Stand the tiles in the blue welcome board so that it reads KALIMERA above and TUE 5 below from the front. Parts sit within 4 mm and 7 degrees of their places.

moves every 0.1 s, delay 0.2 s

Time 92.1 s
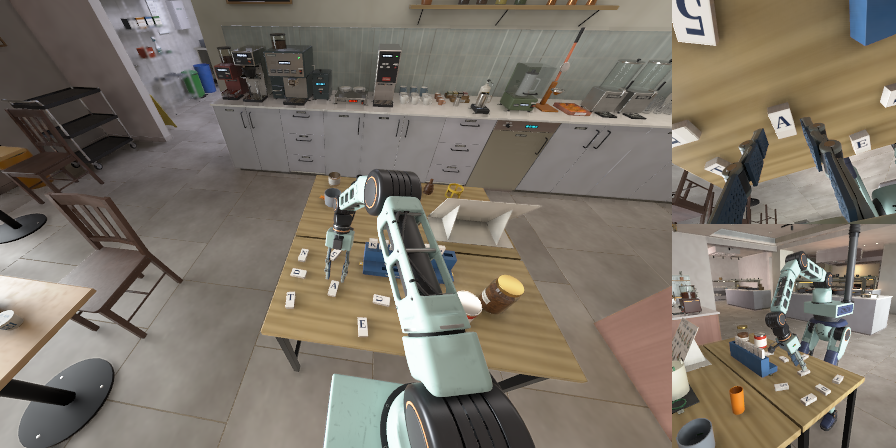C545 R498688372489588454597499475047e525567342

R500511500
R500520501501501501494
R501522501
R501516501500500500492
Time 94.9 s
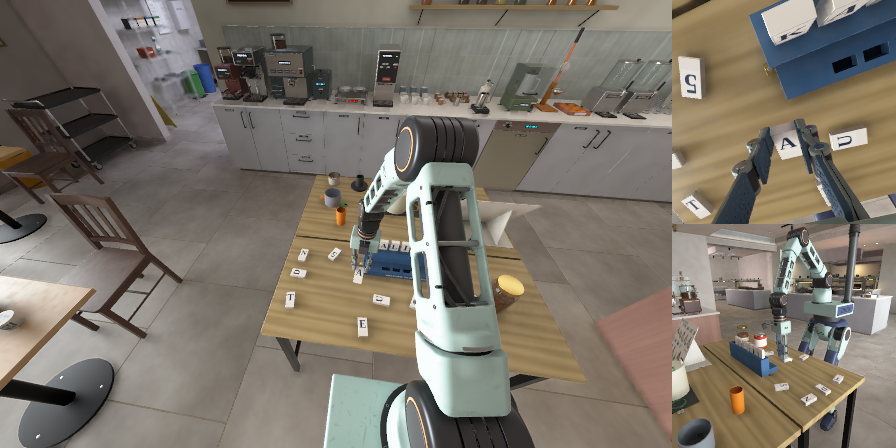C545 R525678377497600500597503476031e533537329

R543480507518500496500
R545479507518499496500
R547478507517499497500
R548477507516500497500
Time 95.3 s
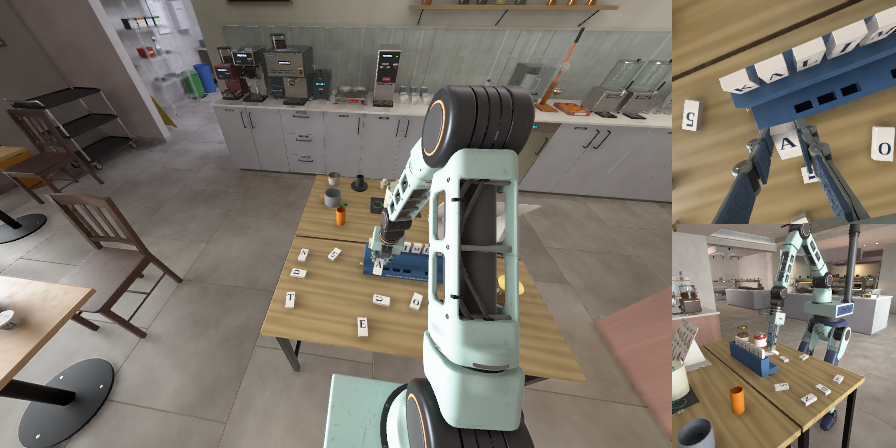C545 R543670379503596527597503477031e538526320

R550477508516500498500
R549477508514499498500
R549477507513499499500
R548477507511499499500e536497478
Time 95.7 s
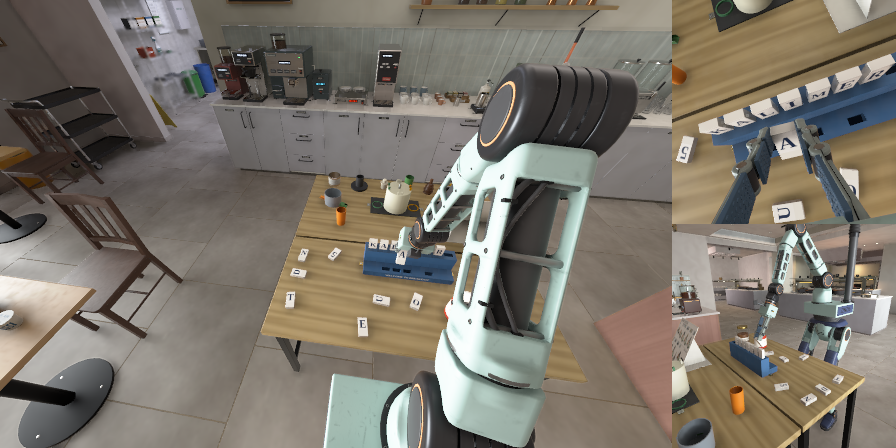C545 R565660382507586550598505479031e550520311

R548477507510499499500
R548478507509500500500
R550481507509500501500
R550487506508500501500
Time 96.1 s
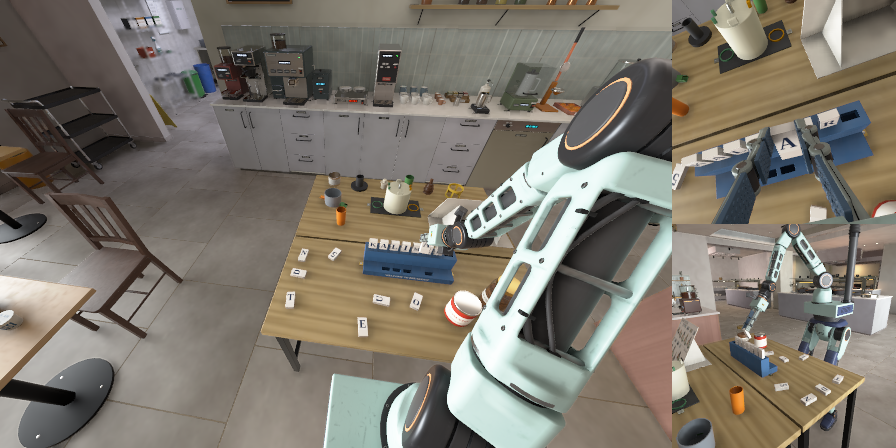C545 R586650384507577563598506481031e567518301

R547503506507500501500
R541520505505500501500
R529529503504500500500
R516528501
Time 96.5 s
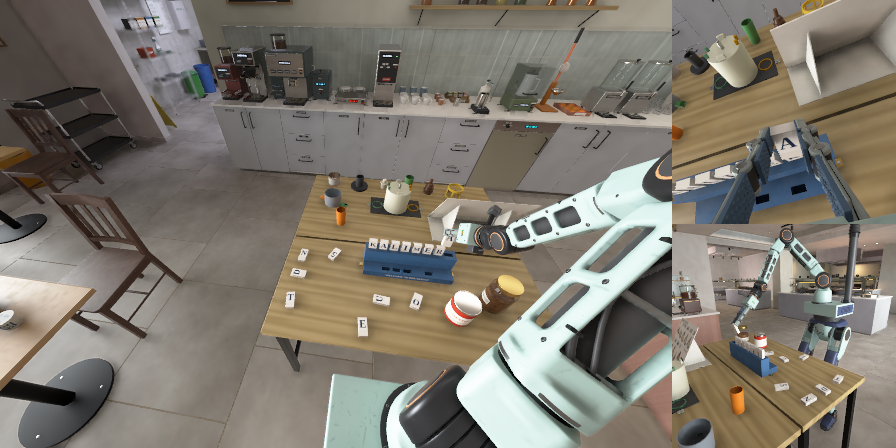C545 R607648387506570571598510482031e585524291

R507520501
R504513501500501500500
hold
R501501499500500500500
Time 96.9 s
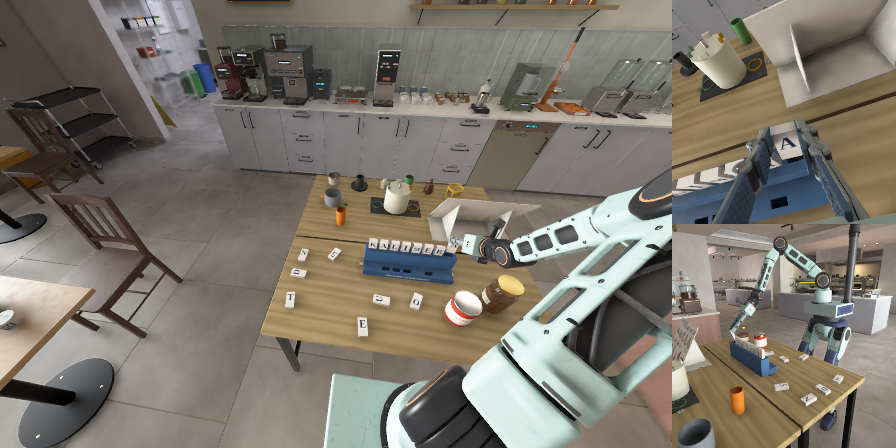C545 R614658388506568573598510483031e594534294

hold
hold
R499504499
R499508498
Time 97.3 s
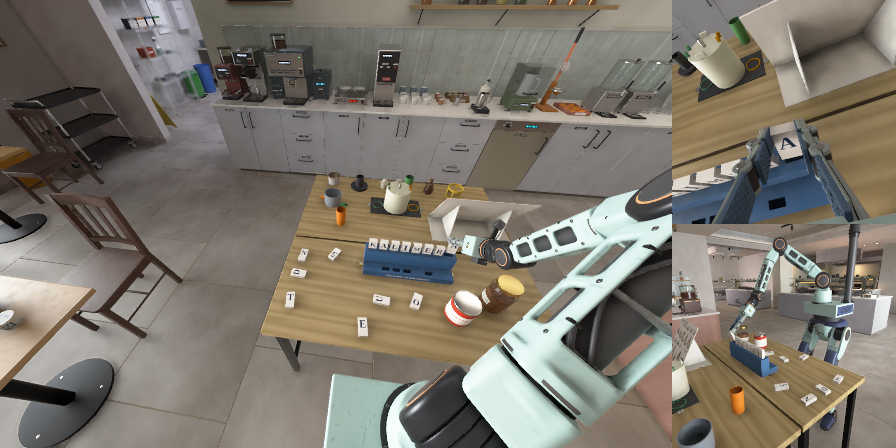C545 R614659388506568573598510482031e595536295

R499508499501500500500
R500505500
R500503500501500499500
R500502500502500499500
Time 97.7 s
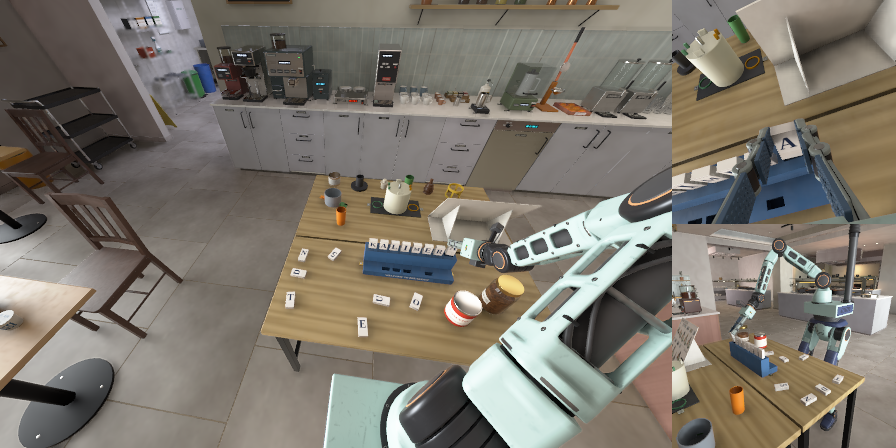C545 R614662387506567574598511482031e595537296

R499503498506500498500
R498504495509499497500
R497506493511499495500
R497508493512500495500
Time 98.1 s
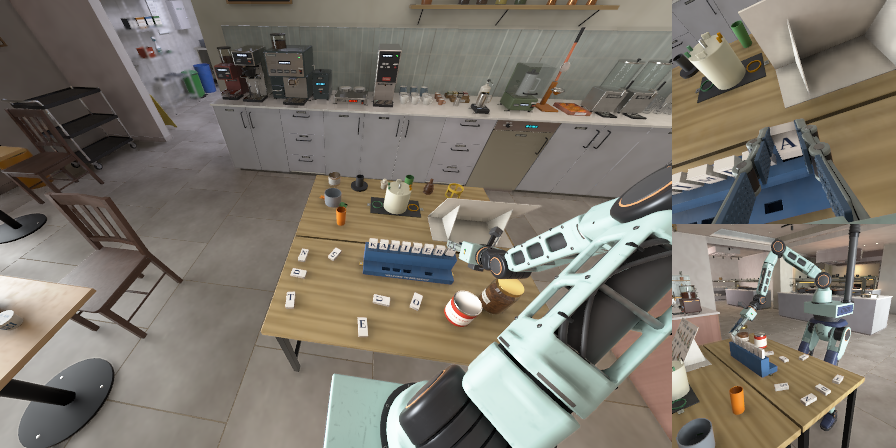C545 R614663387507562578598509483031e596539298

R498509494510500496500
R498508495508500497500
R499505497
hold
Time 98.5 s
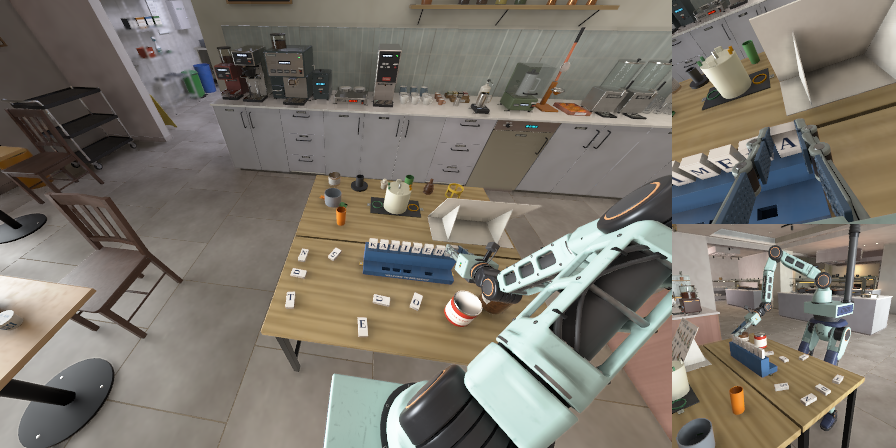C545 R612667384511549587599505485031e600547300

hold
hold
R500500500501500500510
R500500500501500500505
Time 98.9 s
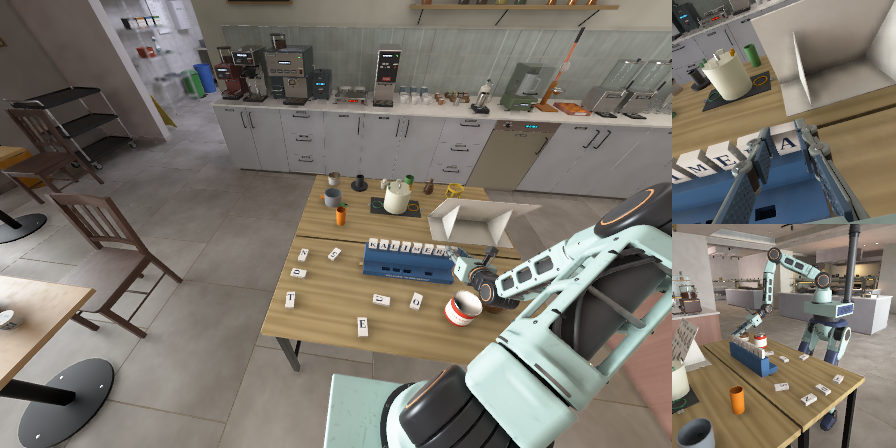C545 R612668383511547588599504485031e601550300

hold
hold
R500498498
R499493495
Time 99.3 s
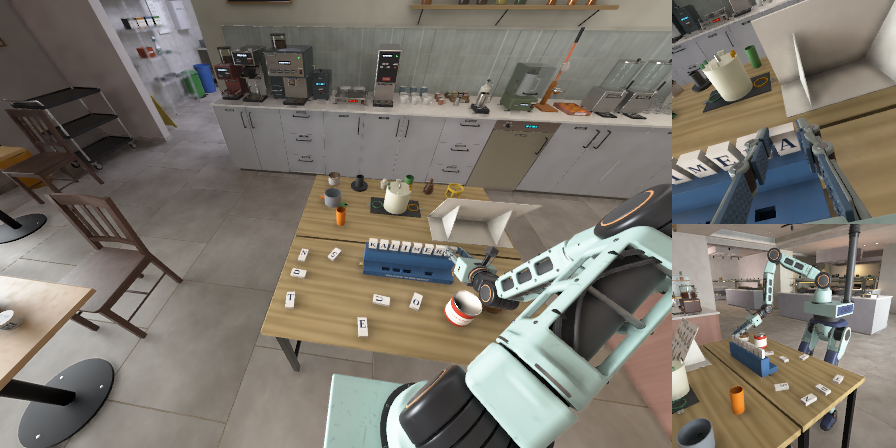C545 R612668384511546588599504485036e602550301

R499483491
R499472488
R487477488496499500511
R465494491489499500500
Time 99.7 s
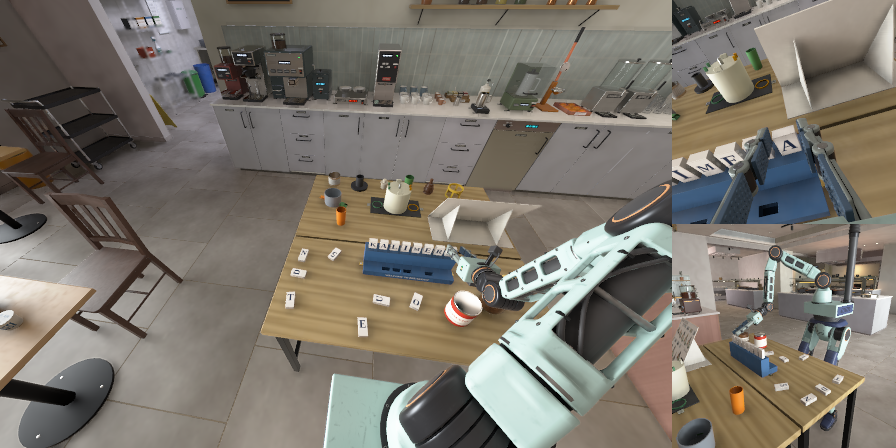C545 R612662381511546588599504485036e601546298

R449508494484498500500
R445513494482498500500
R445513493482498500500
R445512493483498500500
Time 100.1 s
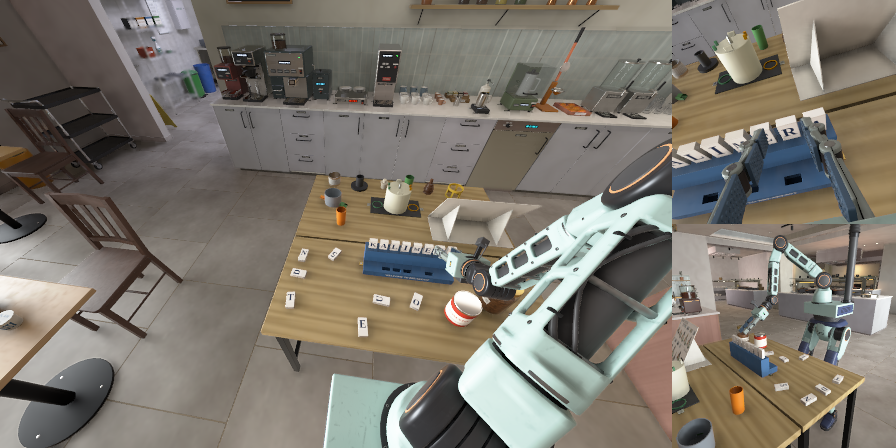C545 R596660377509561579599502487047e590534300

R445512493483498501500
R447511493483498501500
R446511493482498500500
R446511493482498500500
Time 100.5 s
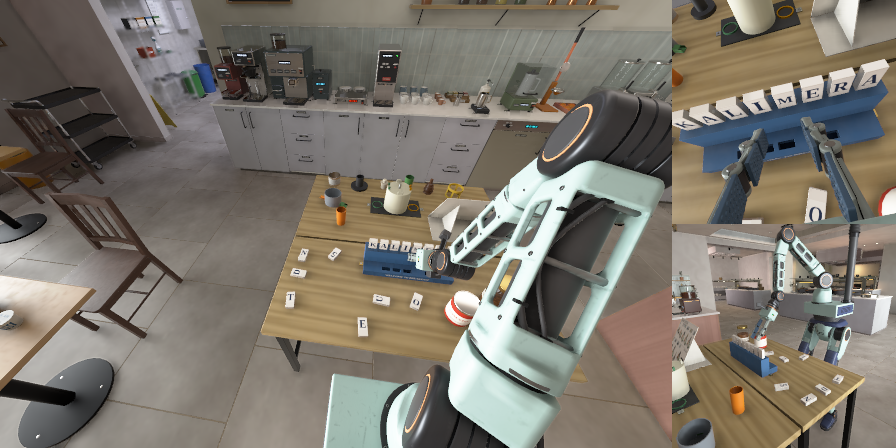C545 R572666374507579561599500489047e570526309

R447511493483498500500
R446511493483499500500
R446510494483499500500
R445511493483498501500
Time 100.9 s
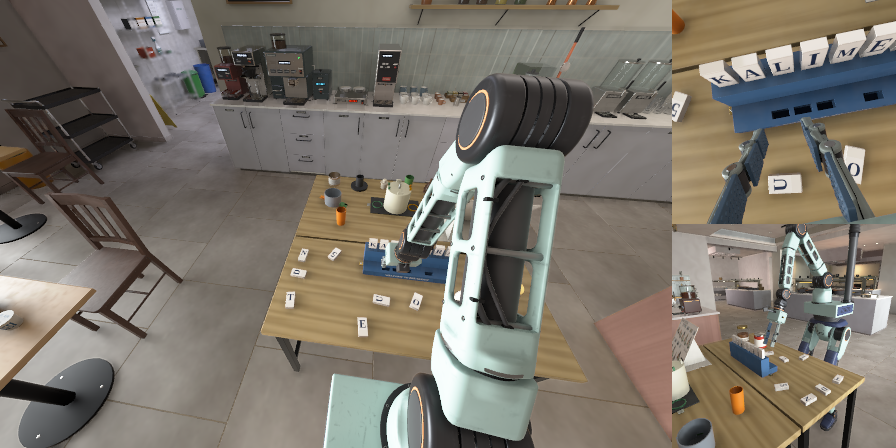C545 R549670372505592539600498492047e546523315

R446511492483498501500
R446511492482498500500
R446511493483498500500
R446511493483498500500
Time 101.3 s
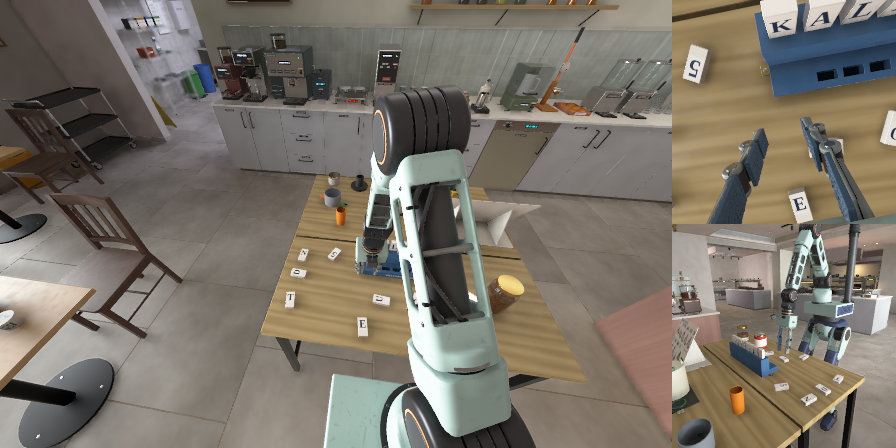C545 R525675369503599514600498495047e521527319

R446511492483498501500
R446511492483498501500
R447510493483498501500
R447510493483498501500
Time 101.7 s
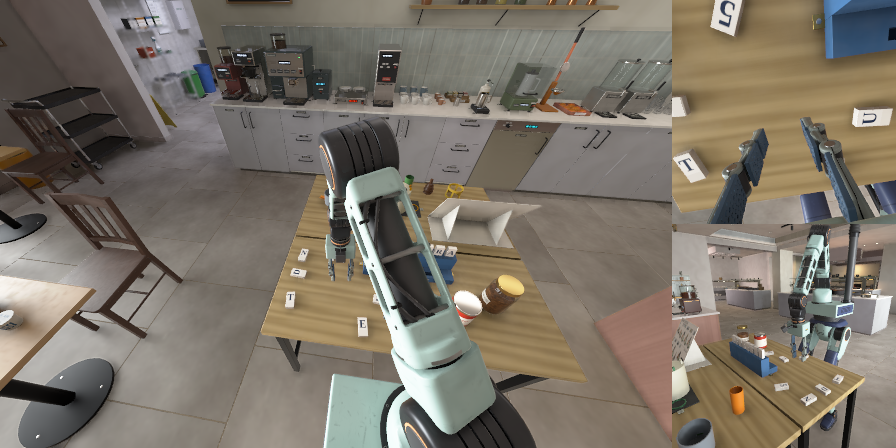C545 R500680366503599488600497498047e505537323

R447510493483498501500
R448510494484499501500
R450510494485499501500
R455509495486499501500
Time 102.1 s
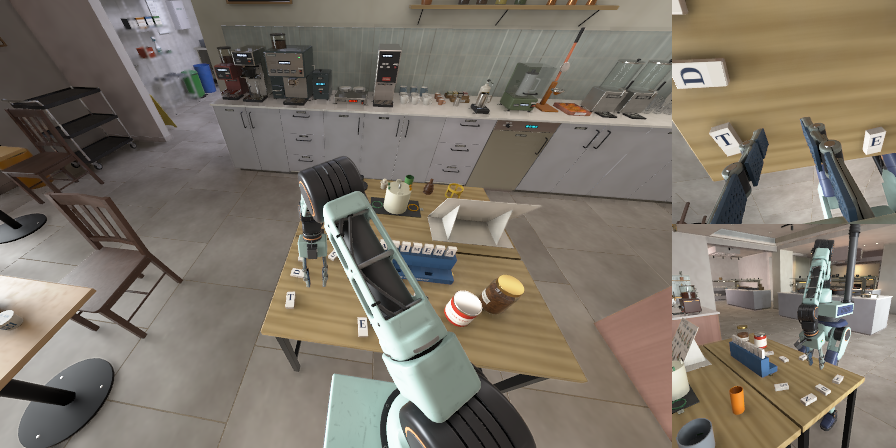C545 R477684363503593463600497502047e495555329

R463506496489499501500
R473505497492499501500
R482503498495500501500
R490502499497500501500
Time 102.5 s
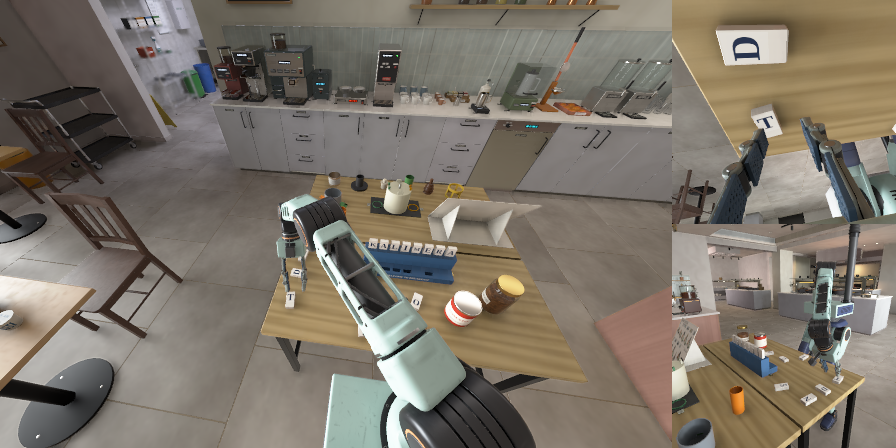C545 R459688361504584445600498504047e490579333

R495500500498500501500
hold
hold
hold
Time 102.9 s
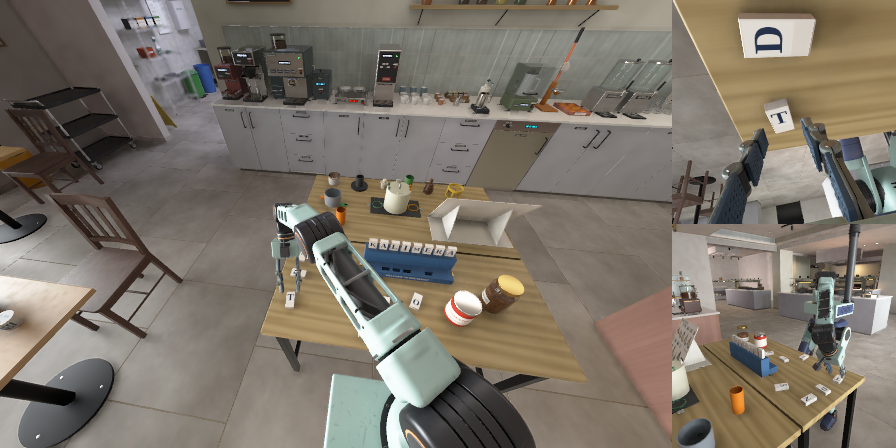C545 R455688361503581441600499505047e489589333

R499510501501500501500
R498519501501500501494
R499521500
R500516500500501501492
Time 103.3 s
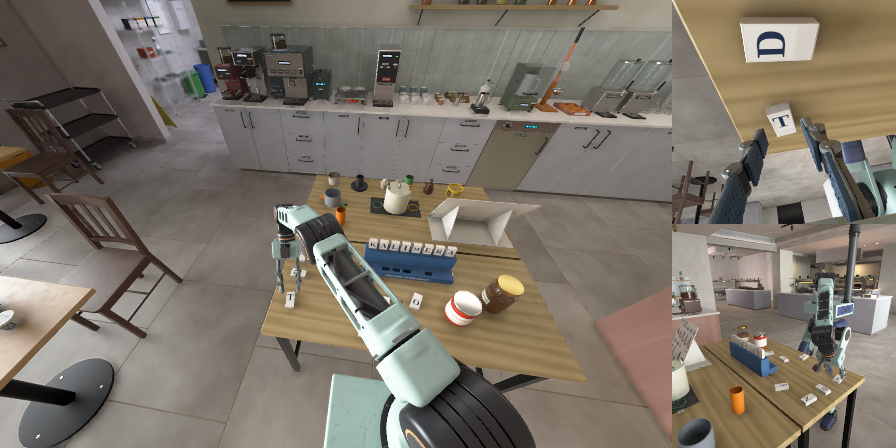C545 R455691361503581442600500505047e489591334

R500509501
R500504501
hold
R500500500501500500486
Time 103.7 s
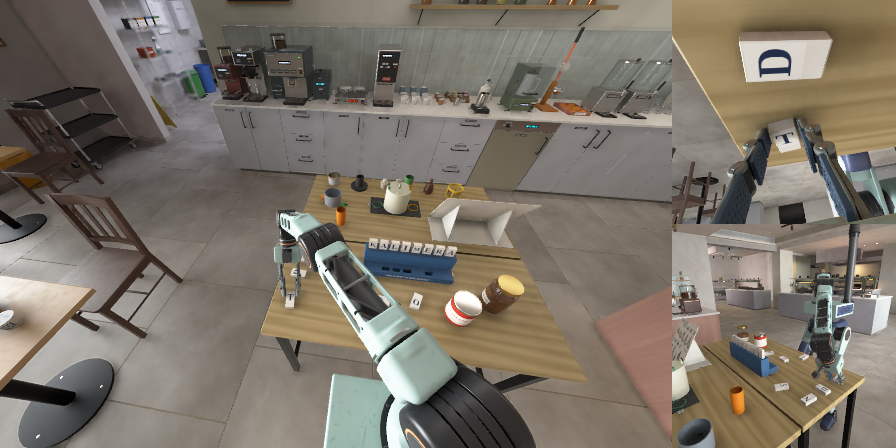C545 R454697361501581442600501504038e490598333

hold
hold
hold
hold
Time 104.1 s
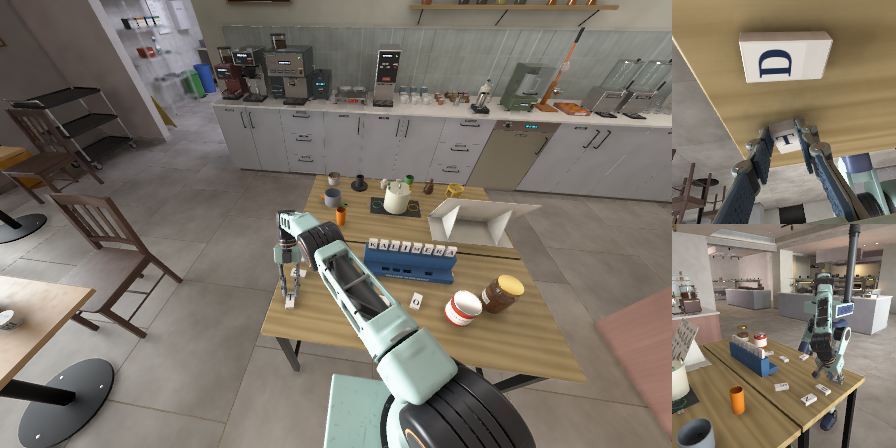C545 R454697361501582443600501504031e490597334

hold
R500500500500500500490
hold
hold
hold
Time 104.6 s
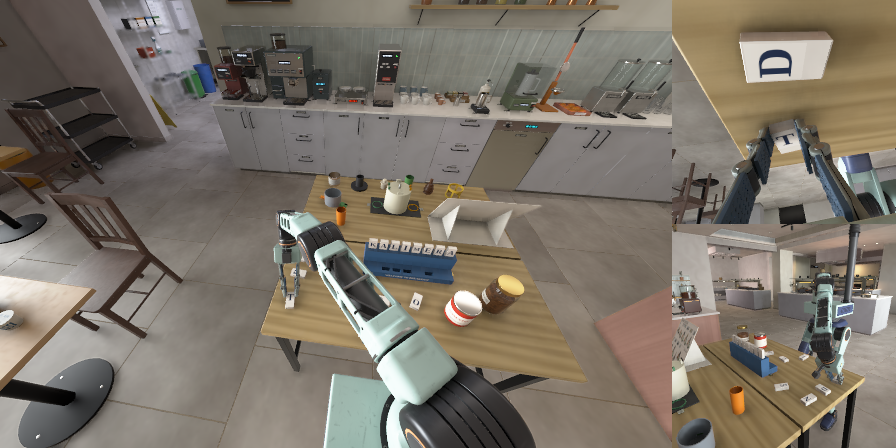C545 R454697361501582443600501504031e490597334

hold
R500490500
R501481500
R505482501502500500500
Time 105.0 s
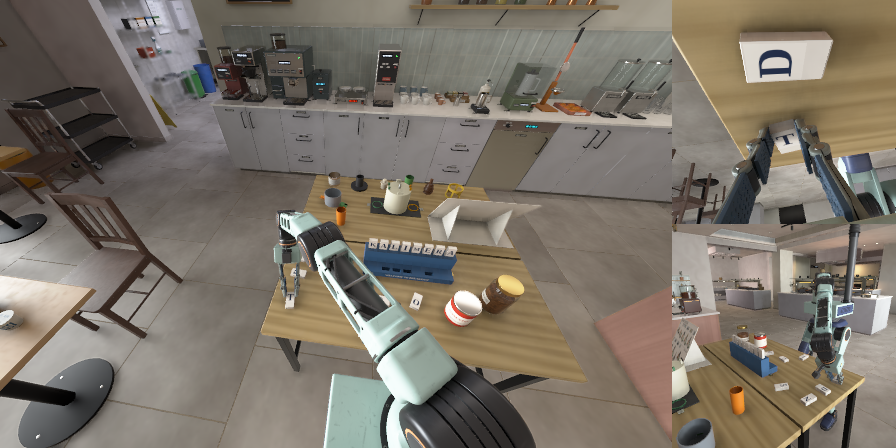C545 R455697361502582442600501504031e490597333

R512487503505501500500
R521487505508501500500
R528486506511502500500
R535487507513503500500
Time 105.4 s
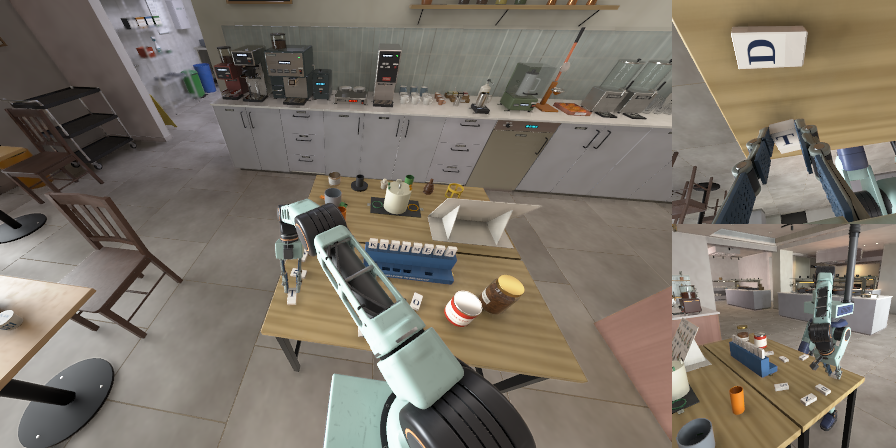C545 R458690362501585447600501503031e490584334

R540487508515503499500
R543489509516503499500
R544491510517503500500
R545492511517503500500
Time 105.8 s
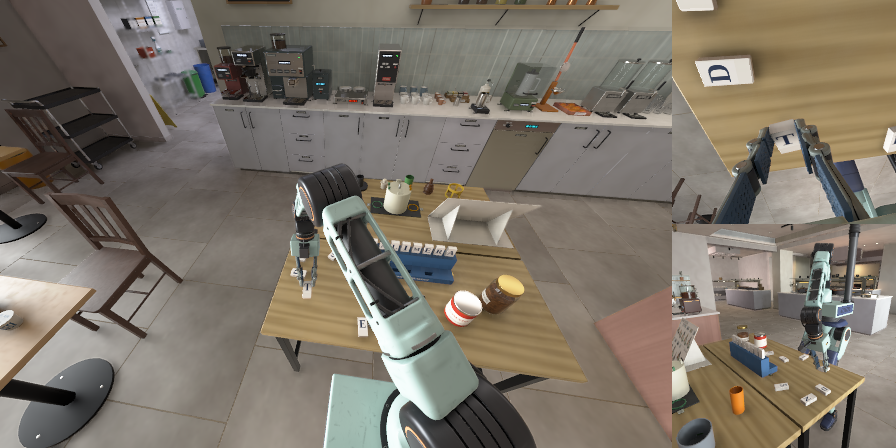C545 R474684365499594467600501499031e495559331

R545492512517503499500
R546493512517504499500
R546493512517504500500
R546492512517503500500
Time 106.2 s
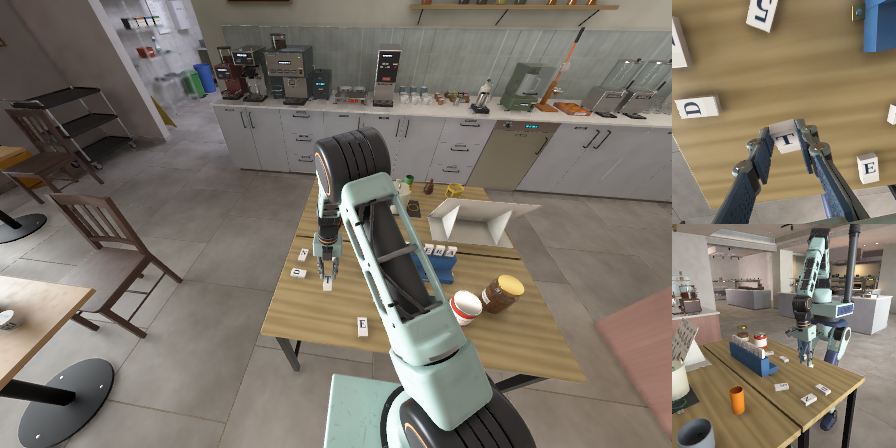C545 R494681370498600493600502494031e503541325

R546491513518503500500
R546490513518504500500
R546488512517504500500
R546487511517503500500
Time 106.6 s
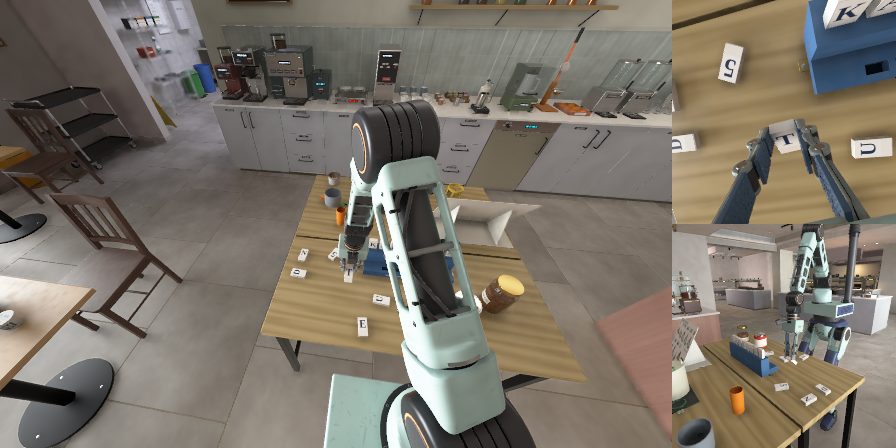C545 R514677375498598520599504490031e515531322

R547488511517503500500
R548493511518504500500
R546498510517504501500
R539504508515503501500
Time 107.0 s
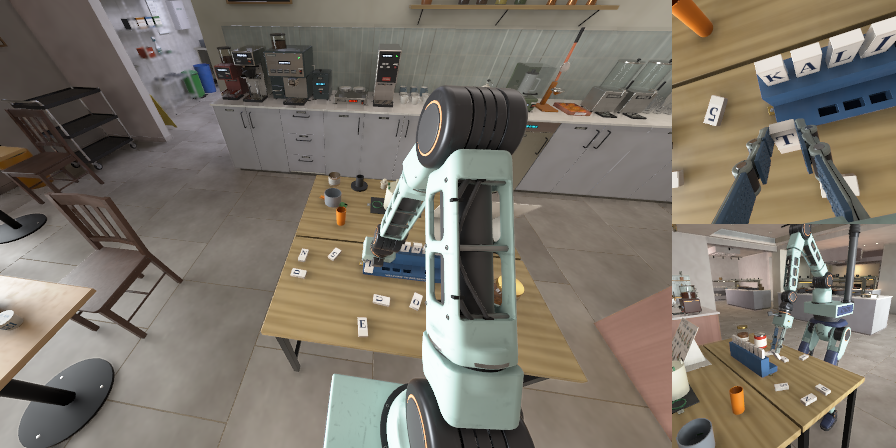C545 R535672380500589545599507486031e536526320

R530508506511502500500e539520507
R520508504508502500500e526517506
R512505502505501500500
hold
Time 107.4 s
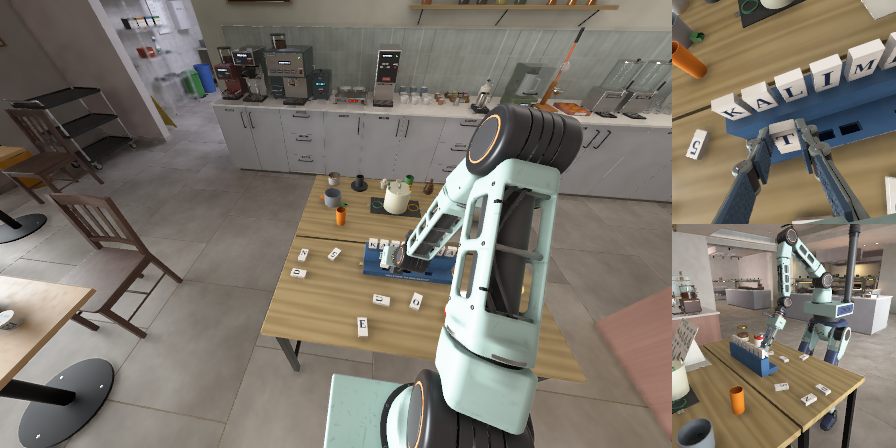C545 R551674383502579562598510483031e557533322

R501501500
hold
hold
R500506499
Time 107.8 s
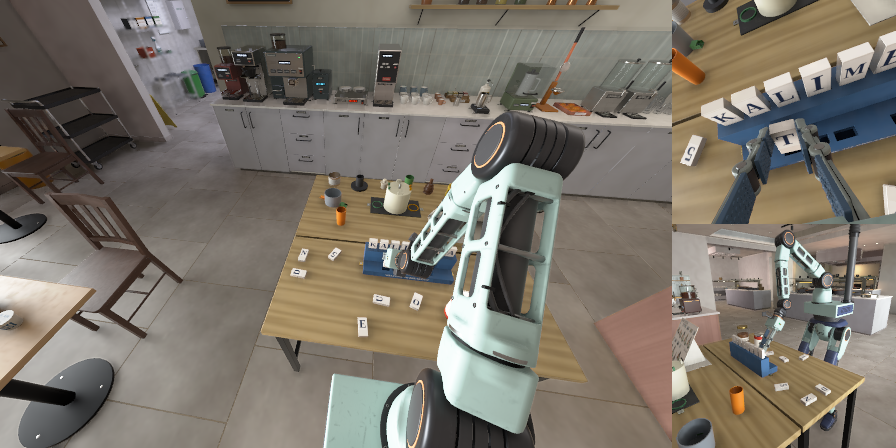C545 R553675383503577564598511483031e560535323

R500511499
R500510500501500501500
R500506501
R501502501501500500500
